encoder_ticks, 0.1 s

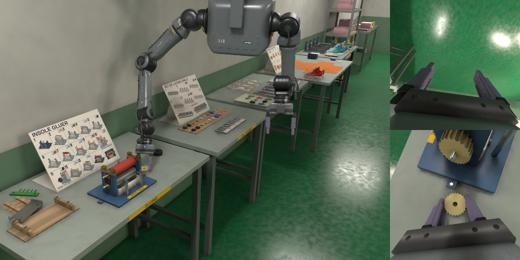R joints 13 50 -70 68 0 -10 -116, 384 -387 18, 48 12 -87, 26 -97 1, 47. L joints -11 6 0 126 1 -95 -1, 417 279 331, 34 8 -94, 2 100 9, 94. Torso joints 715. Base. Camera 1863 321 908, -89 -26 -38, -29 96 2
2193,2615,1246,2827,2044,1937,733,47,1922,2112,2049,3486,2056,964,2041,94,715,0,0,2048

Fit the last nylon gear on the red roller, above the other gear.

2192,2624,1249,2841,2041,1933,738,30,1922,2112,2048,3486,2056,965,2042,94,715,0,0,2048
